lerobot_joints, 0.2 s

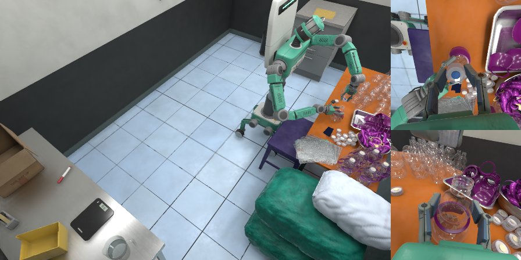R joints 34 29 122 99 9 20 -145, 594 -39 106, 72 67 -21, 68 -73 0, 62. L joints 120 -13 33 64 -26 -60 149, 577 -6 204, -1 0 -100, 96 29 -1, 36. Torso joints 284. Base. Camera 557 -1929 1602, -42 49 -77, 78 63 -2
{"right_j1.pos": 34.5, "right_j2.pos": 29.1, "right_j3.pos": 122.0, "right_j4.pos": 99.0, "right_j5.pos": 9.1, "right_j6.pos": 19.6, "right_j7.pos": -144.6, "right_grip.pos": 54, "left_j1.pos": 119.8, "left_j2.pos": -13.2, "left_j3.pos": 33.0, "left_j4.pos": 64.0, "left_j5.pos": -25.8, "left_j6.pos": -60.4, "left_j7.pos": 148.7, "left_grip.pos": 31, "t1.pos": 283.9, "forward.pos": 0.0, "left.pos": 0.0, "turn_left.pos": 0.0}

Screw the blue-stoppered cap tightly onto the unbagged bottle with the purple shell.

{"right_j1.pos": 34.6, "right_j2.pos": 29.1, "right_j3.pos": 121.8, "right_j4.pos": 99.1, "right_j5.pos": 9.2, "right_j6.pos": 19.8, "right_j7.pos": -144.6, "right_grip.pos": 45, "left_j1.pos": 118.1, "left_j2.pos": -15.0, "left_j3.pos": 33.5, "left_j4.pos": 60.0, "left_j5.pos": -25.7, "left_j6.pos": -61.9, "left_j7.pos": 151.9, "left_grip.pos": 0, "t1.pos": 283.7, "forward.pos": 0.1, "left.pos": 0.1, "turn_left.pos": 0.0}
